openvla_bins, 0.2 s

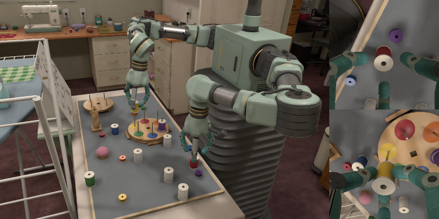R -120 -21 1080, -16 89 42, 79 37 -49, 25, tips 0 -20 146, 18 11 146, -18 11 146. L 103 146 913, -2 88 48, -18 47 -87, 51, tips 0 34 147, 29 -16 147, -29 -16 146. Base. Camera 638, 2 -88 -48

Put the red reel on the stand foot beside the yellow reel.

128 128 128 128 128 128 19 128 128 128 128 128 128 128 128 128 128 129 128 128 128 128 91 128 128 128 128 128 128 128 128 128 128 128 128
